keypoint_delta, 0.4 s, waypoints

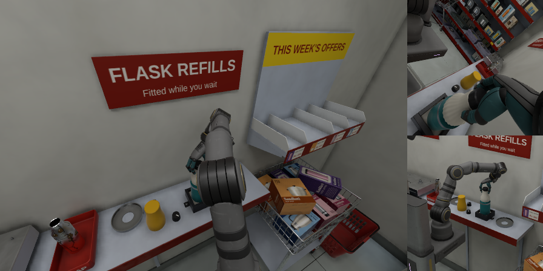R -19 455 460, 0 100 0, -83 0 -56, 36, tips 13 15 104, 18 64 105, 4 64 105. Base. Camera 653, 0 54 84, 100 0 0

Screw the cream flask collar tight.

R500500499494501457509501545t502518496i499489498m500494498 B500500500
